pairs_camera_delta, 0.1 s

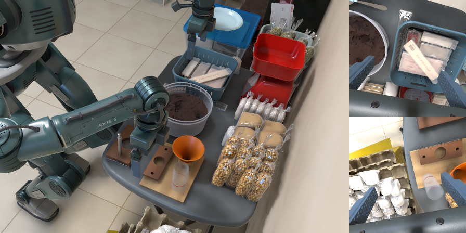R -67 97 898, -9 69 72, 40 -64 66, 110. L 74 -234 1189, -9 69 72, 40 -64 66, 110. Base. Camera 897, 9 -69 -72

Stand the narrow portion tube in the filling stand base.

R: position x=+1 y=+0 z=+1 rotation rx=+0.1 ry=-0.5 rz=-0.5 | L: position x=+0 y=+0 z=+0
